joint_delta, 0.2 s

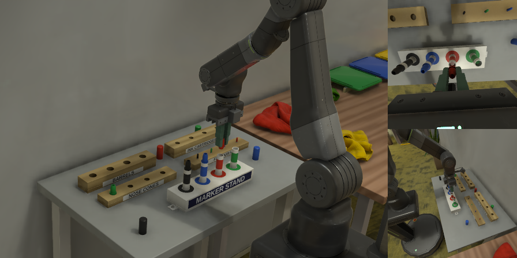R joints 3 30 101 1 49 -4, 465 -89 151, 0 1 -100, 1 -100 -1, 15. Torso joints 492. Base. Camera -517 1135 960, 60 -67 -44, -72 -69 8

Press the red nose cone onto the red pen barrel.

R501506504498489500494 B500500500
